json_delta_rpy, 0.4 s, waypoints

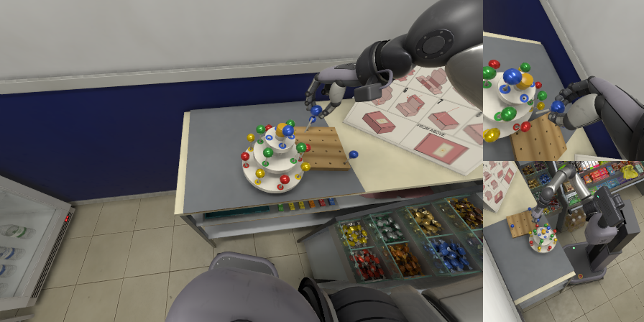R 451 -108 259, 1 3 -100, 78 63 2, 19, tips 13 23 105, 20 54 105, 5 55 106, -8 35 48. Base. Head 9 56. Camera 120 9 512, 55 9 -83, 16 -99 0

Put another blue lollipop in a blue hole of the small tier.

{"arm": {"position": {"x": -20.9, "y": 34.8, "z": 8.1}, "rotation": {"roll": 0.9, "pitch": 1.1, "yaw": 4.5}, "grip": 0.06, "thumb": {"thumb_x": 0.0, "thumb_y": 13.0, "thumb_z": -4.0}, "index": {"index_x": -1.0, "index_y": -6.0, "index_z": -2.0}, "middle": {"middle_x": -0.1, "middle_y": -6.6, "middle_z": -2.3}, "ring": {"ring_x": 0.0, "ring_y": 0.0, "ring_z": 0.5}}, "base": {"forward": 0.1, "left": -0.2, "turn_left": 0.0}, "head": {"pan": -0.3, "tilt": -0.5}}
